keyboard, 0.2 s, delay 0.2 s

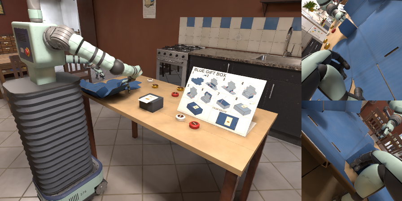R -199 524 1364, -5 100 3, -82 -6 57, 70, tips 13 -2 105, 18 80 105, 3 81 105. L -445 506 1583, 11 99 -6, -89 12 44, 29, tips 13 -11 90, 13 -68 92, 5 -37 62. Base. Camera 545, 0 41 91, 100 -1 0

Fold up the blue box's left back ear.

R> a14 w11 L> x1
